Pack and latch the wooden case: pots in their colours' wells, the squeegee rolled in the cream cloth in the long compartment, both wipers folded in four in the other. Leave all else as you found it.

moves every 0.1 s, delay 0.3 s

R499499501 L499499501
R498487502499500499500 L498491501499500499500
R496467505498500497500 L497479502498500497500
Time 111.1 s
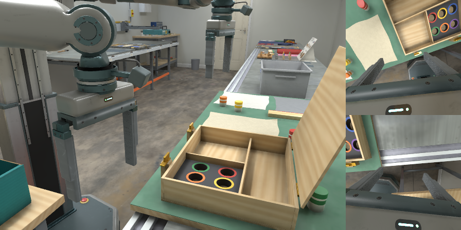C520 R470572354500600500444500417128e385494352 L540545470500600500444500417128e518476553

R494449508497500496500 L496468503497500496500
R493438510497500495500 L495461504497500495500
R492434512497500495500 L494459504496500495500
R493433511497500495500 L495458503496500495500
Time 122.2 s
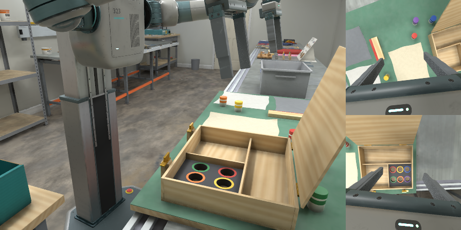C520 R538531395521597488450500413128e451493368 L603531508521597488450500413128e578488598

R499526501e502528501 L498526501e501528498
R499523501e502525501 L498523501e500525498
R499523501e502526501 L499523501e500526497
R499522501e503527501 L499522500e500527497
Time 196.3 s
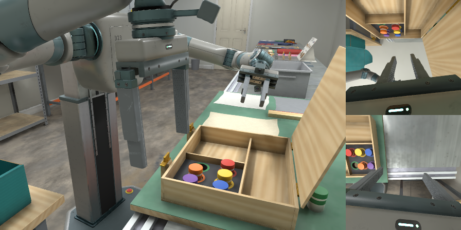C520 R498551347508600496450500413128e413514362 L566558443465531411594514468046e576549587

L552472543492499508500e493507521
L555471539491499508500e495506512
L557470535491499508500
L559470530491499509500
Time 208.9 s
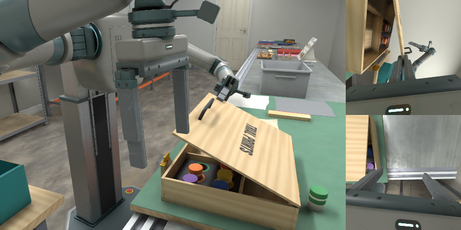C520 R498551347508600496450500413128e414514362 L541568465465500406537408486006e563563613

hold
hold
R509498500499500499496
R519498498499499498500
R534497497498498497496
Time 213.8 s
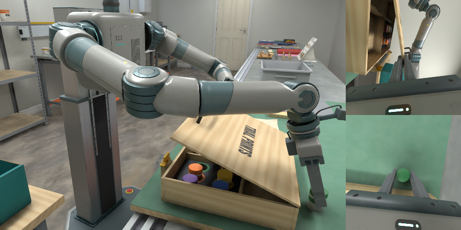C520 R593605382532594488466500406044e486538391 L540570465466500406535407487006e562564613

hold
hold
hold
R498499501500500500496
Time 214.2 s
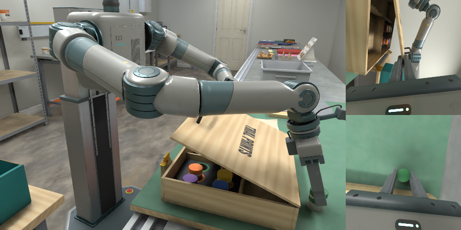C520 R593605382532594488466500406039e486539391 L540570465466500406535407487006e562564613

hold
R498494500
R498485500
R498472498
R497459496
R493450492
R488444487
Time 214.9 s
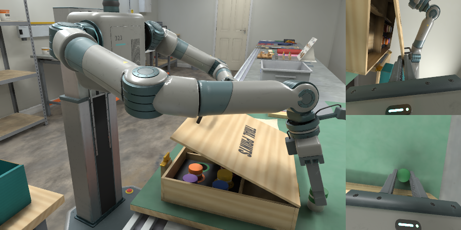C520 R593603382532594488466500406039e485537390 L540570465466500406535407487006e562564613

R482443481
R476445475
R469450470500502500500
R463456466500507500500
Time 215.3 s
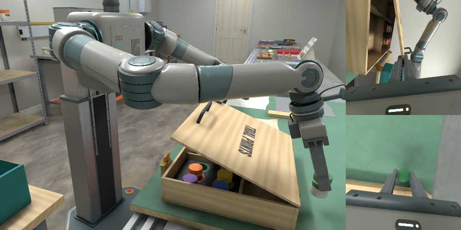C520 R591588379532594488466500406039e483529387 L540570465466500406535407487006e562564613

R457463464500512501500
R452469462500515501500
R449474463500517500500
R446479463500518500500
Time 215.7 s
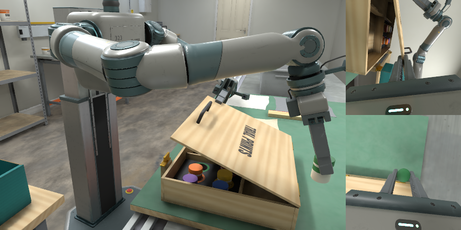C520 R582574370532594487462500407039e474522380 L540570465466500406535407487006e562564613

R443483465500518500500
R441487468500519500500
R439490471500518501500
R438493473500518501500
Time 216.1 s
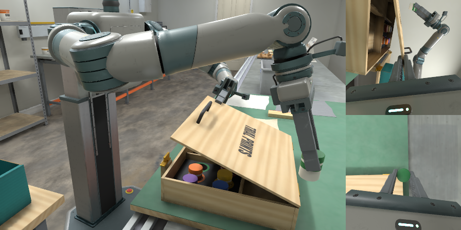C520 R567566358529594482446500416039e462519372 L540570465466500406535407487006e562564613

R436496476500518501500
R435498479500519500500
R434501484500519500500
R433504489500519500500
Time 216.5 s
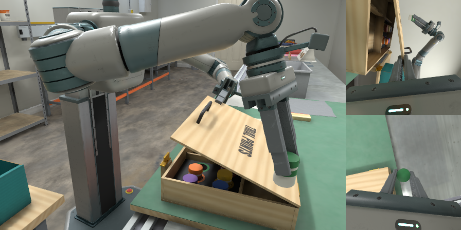C520 R549563348525594476431500428039e447518366 L540570465466500406535407487006e562564613

R436507495500517501500
R441509501500516501500
R450509505501514500500
R461509507501511500500
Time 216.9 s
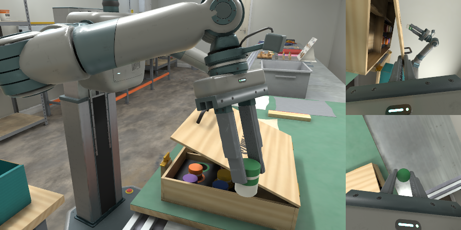C520 R526564342519594471417500445039e430519363 L540570465466500406535407487006e562564613

R473506507501508500500
hold
R493501504
hold
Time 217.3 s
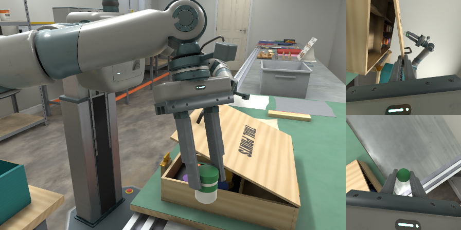C520 R514567343516594469411500455039e419521362 L540570465466500406535407487006e562565613

hold
hold
R499498501
hold
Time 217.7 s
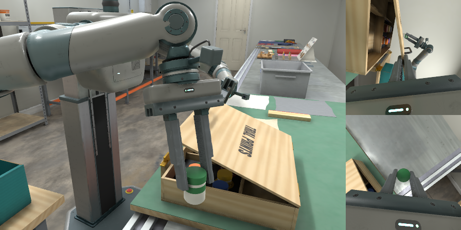C520 R511568344515594469409500458039e418521362 L540570465466500406535407487006e562564613

hold
R500498501
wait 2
L501494501501500503500e500501498
L503489500502500505500e501499498
L507480499503500509500
L511472497505500512500
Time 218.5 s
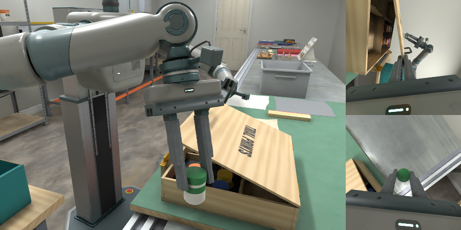C520 R511568344514594469409500458039e418521362 L540570465466500406535407487006e562565613

L517464495506500516500
L522459493507500519500
L526456491508500521500
R500498501 L530456490508500522500
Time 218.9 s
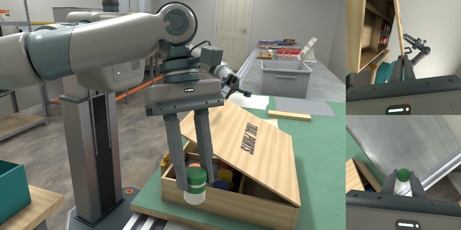C520 R511568344514594469409500458039e418521362 L543563464466500406545412483006e565560612

L533458489508500522500
L536460488508500522500
L538462487508500522500
L540465486509500522500
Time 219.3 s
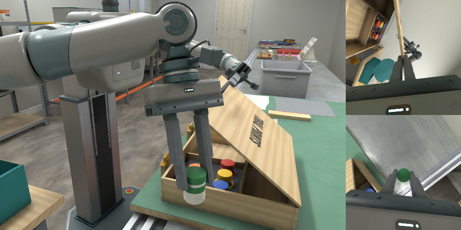C520 R511568344515594469409500458039e418521362 L552550461465500406563426476006e570549609

L542468485509500522500e513470480
L543471485509500522500e512471479
L545474484509499522500e511473477
L546477484509499522500e511474472
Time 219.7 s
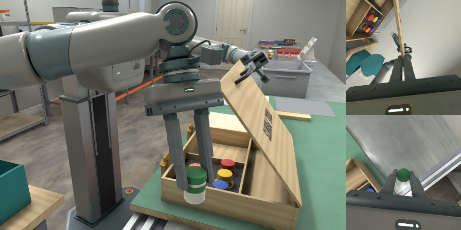C520 R511568344515594469409500458039e418521362 L564538456465500406578444471006e575540604

L548480483509500522500e510475470
L548483483509500522500
L549487482509500522500
L549490482509499521500
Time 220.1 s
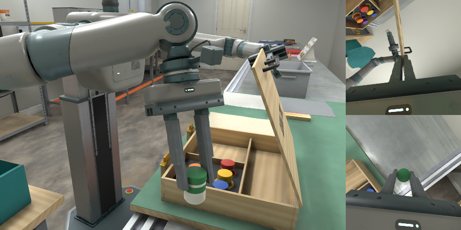C520 R511568344515594469409500458039e418521362 L578531451465500406588466467006e578532596

L548493483508499520500
L545496484508500519500
L542499485507500518500
L538501487507500517500
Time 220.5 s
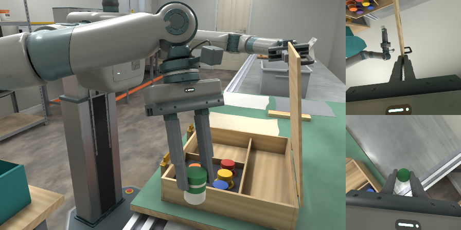C520 R512568344515594469409500458039e418521362 L593527445465500406593489465006e580527586

L534502488506500516500e500493462
L530503490506500514500e500494462
L527504491505500512500
L523504492505500511500
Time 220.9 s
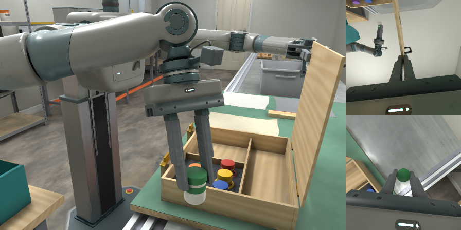C520 R512568344515594469409500458039e418521362 L606527440465500406593509465006e581525575

L518504494504500509500
L513503496503500507500
hold
L503500500
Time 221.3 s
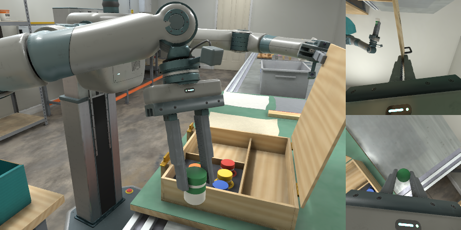C520 R512568344514594469409500458039e418521362 L615528437465500406591523466006e581524565

hold
hold
hold
hold
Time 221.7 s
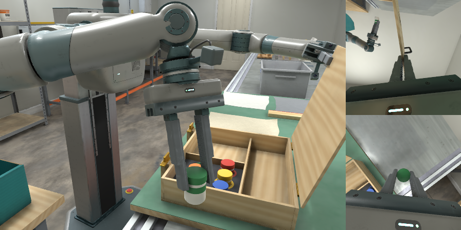C520 R512568344515594469409500458039e418521362 L616529437465500406591525466006e581524562

L499499502500500500534
hold
hold
L499499502
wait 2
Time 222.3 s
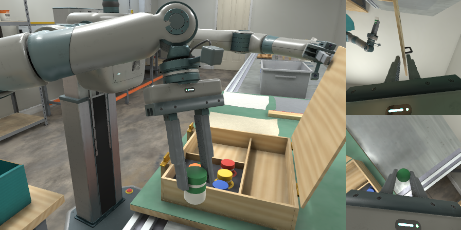C520 R511568344515594469409500458039e418521362 L616529437465500406591525466040e581524562

R500497510499503500500 L501499508
R502496520499506500500 L504499516
R504495534499510500500 L508499526
R506494545500514500500 L510500535
R508493554500517500500 L512501542500499500500
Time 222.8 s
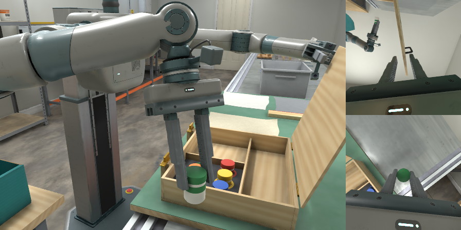C520 R512568345514594468408500460039e419521362 L617529438465501406591525466040e581524563

R509493560501519500500e539489503 L513502547502499499500
R510494564501520500500 L513504550505497497500
R509495565500520500500 L512506551509496495504
R509498565500520501500e546456511 L511508552513494493500e498476549
